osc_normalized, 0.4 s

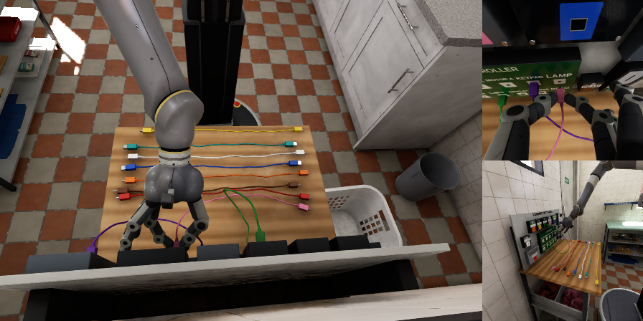R 726 -172 958, 68 -10 -73, -18 -98 -3, 11, tips 0 -21 177, 30 94 177, 0 13 178, -30 94 177. Camera 863 -119 1565, -45 17 -88, 16 98 11

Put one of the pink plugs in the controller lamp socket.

[0.068, -0.004, -0.001, 0.001, 0.004, -0.008, 1.00, 0.000, 0.000, 0.000, 0.000, 0.000, 0.000, 0.000, 0.000, 0.000, 0.000, 0.000, 0.000]
